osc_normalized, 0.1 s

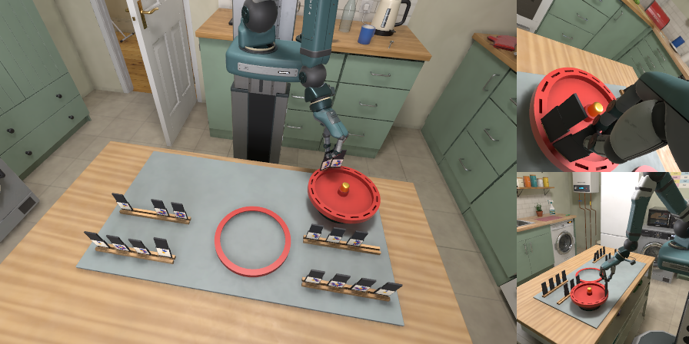R 381 284 965, 9 3 -100, 74 67 9, 0, tips 17 37 124, 22 51 126, 4 51 124. Base. Camera 1002 129 1479, -69 -7 -72, -15 99 5

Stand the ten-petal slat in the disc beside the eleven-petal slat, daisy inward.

[-0.022, 0.039, -0.001, 0.060, 0.046, -0.079, 0.99, 0.000, 0.000, 0.000, 0.000, 0.000, 0.000, 0.000, 0.000, 0.000, 0.000, 0.000, 0.000]
